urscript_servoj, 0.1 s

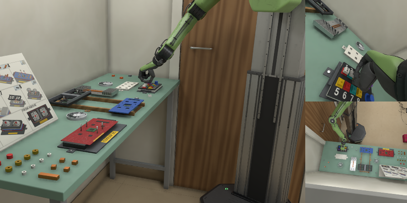R joints -42 54 77 -42 103, 148 -634 40, -12 -12 -99, 34 -94 7, 0, tips 17 40 107, 19 52 108, 7 43 74, -10 40 66. Torso joints 873. Base. Camera 1462 574 454, -72 -63 -28, -67 75 3
servoj([-0.7397, 0.9446, 1.3493, -0.7247, 1.8017])
rq_move(255)
set_thumb([0.017, 0.040, 0.107])
set_index([0.019, 0.052, 0.108])
set_middle([0.007, 0.043, 0.074])
set_ring([-0.010, 0.040, 0.066])
set_torso([0.873])
set_base([0.000, 0.000, 0.0000])

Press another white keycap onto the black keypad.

servoj([-0.6964, 0.9137, 1.3121, -0.7258, 1.7426])
set_thumb([0.018, 0.042, 0.105])
set_index([0.020, 0.049, 0.106])
set_middle([0.007, 0.043, 0.073])
set_base([0.000, 0.000, 0.0002])
